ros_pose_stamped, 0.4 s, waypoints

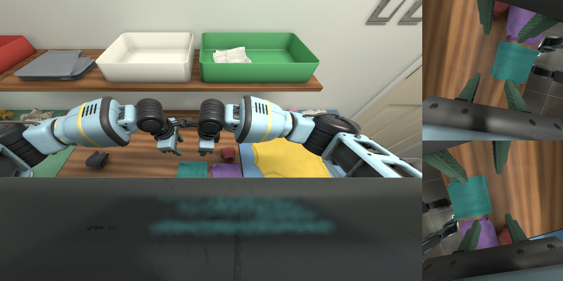R 391 33 957, 15 17 -97, 99 0 16, 49. L 391 127 958, 15 -19 -97, -99 0 -15, 50. Base. Head 0 54. Camera 83 0 1432, 58 0 -81, 0 -100 0
right_pose: {position: {x: 0.3910, y: 0.0332, z: 0.9568}, orientation: {x: -0.698, y: -0.707, z: -0.113, w: 0.004}}
right_gripper: {position: 0.0495}
left_pose: {position: {x: 0.3914, y: 0.1271, z: 0.9581}, orientation: {x: 0.699, y: -0.705, z: 0.120, w: 0.014}}
left_gripper: {position: 0.0497}
base: {forward: 0.0000, left: 0.0000, turn_left: 0.000}
head: {pan: 0.002, tilt: 0.949}

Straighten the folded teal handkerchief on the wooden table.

right_pose: {position: {x: 0.3963, y: 0.0542, z: 0.8499}, orientation: {x: -0.707, y: -0.700, z: -0.019, w: 0.097}}
left_pose: {position: {x: 0.3974, y: 0.1437, z: 0.8513}, orientation: {x: 0.708, y: -0.697, z: 0.024, w: 0.110}}
base: {forward: -0.0001, left: 0.0000, turn_left: 0.000}
head: {pan: 0.001, tilt: 0.948}
